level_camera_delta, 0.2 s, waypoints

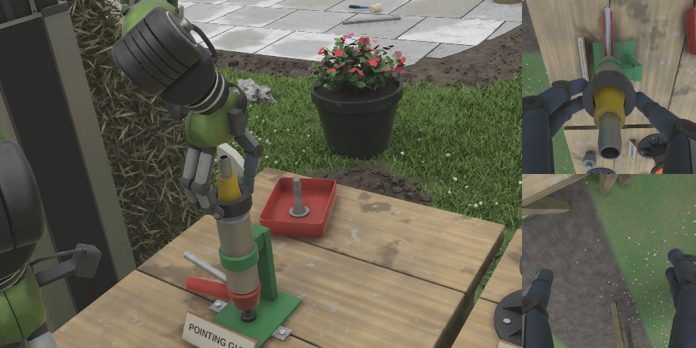R -243 415 373, 5 100 -7, 61 -8 -79, 126, tips 0 -75 146, 12 74 147, -12 74 147. L -89 413 695, 0 100 0, 68 0 73, 50, tips 0 35 145, 12 -32 146, -12 -32 146. Camera 640, -5 48 87, 99 11 0

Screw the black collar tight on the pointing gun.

R500500500500500500500 L500500500499564500484t500486498i500510498m500510498
